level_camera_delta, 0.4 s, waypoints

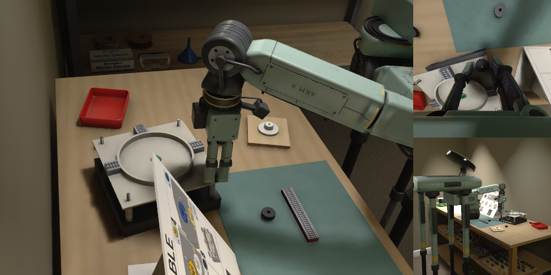R 58 591 649, 0 100 0, 16 0 -99, 38. Base. Camera 703, 5 63 78, 100 -7 0

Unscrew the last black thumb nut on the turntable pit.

R500506500 B500500500
